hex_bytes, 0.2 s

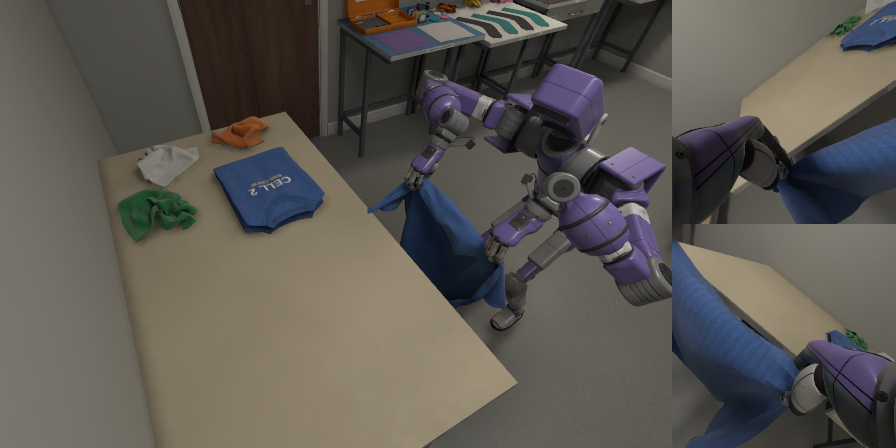R 297 835 963, -1 100 -2, -79 -2 -61, 2, tips 11 47 120, 21 59 125, 4 68 128, -12 78 122. L 425 770 629, -2 100 -2, 88 3 48, 0, tips 11 -49 120, 19 -58 125, 3 -57 126, -12 -51 122. Base. Camera 1697, 1 73 69, 100 -2 0

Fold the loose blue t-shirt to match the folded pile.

800800800800800800FFF800800800800800800800800800800800800800800800800800800FFF80080080080080080080080080080080080076E8007FE
